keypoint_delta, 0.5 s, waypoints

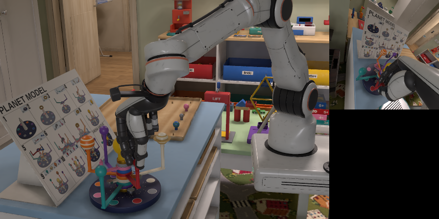R -79 444 904, 3 100 -5, -51 5 86, 10, tips 21 50 177, 34 79 178, 9 82 179, -14 61 79, -31 59 72. Base. Camera 590, -1 33 94, 100 2 0

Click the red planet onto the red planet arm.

R500501500496501508506500491t501517495i499494498m499491496r500500500l501499500
